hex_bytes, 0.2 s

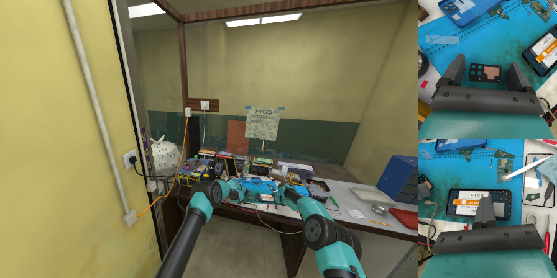R 470 731 767, -10 57 82, 99 -1 12, 0. L 270 755 856, 63 57 53, 65 0 -76, 80. Camera 780, 0 37 93, 100 0 0

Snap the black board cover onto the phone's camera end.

800800800800800800FEB8008008008008008005C9
